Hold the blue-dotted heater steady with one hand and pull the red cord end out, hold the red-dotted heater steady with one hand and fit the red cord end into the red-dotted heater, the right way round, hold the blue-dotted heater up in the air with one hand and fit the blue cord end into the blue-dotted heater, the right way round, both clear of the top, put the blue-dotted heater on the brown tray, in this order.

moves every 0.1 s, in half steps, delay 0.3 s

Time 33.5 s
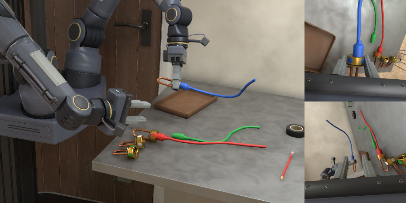C523 R502639560573525563475596491032e406577554 L527649631502592462482463409037e484557708

L534526598525482487500
L531544587525482487500
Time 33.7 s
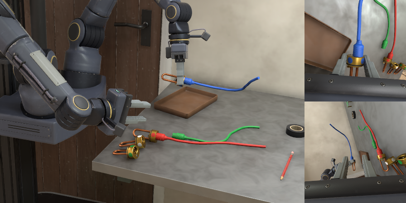C523 R502639560573525563475596491032e406577554 L531649641509595470487472405037e481555710

L522562564523482487500
L513572539519484490500
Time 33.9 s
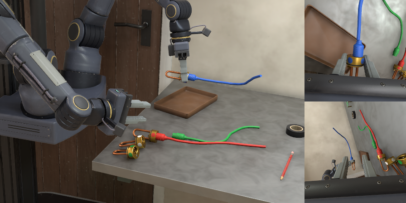C523 R502639560573525563475596491032e406577554 L535650652515597479493480402037e478554713

L504566518513490492500
L501550506507494495500
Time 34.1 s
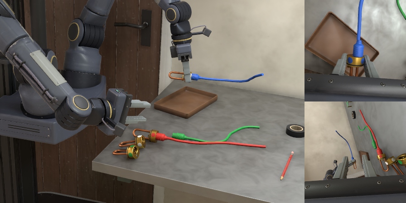C523 R502639560573525563475596491032e406577554 L539655662521597488499488401037e478553711

L498528502
hold
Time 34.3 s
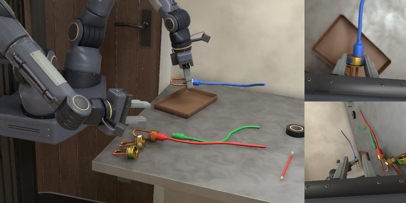C523 R502639560573525563475596491032e406577554 L540662666525597497505496400037e479555706

hold
hold
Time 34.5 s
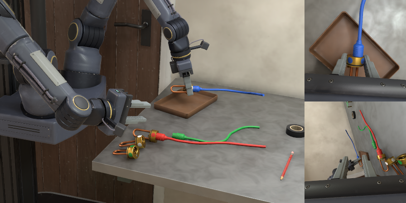C523 R502639559573525563475596491032e406577554 L541668667527596501507499400037e481556700

hold
hold
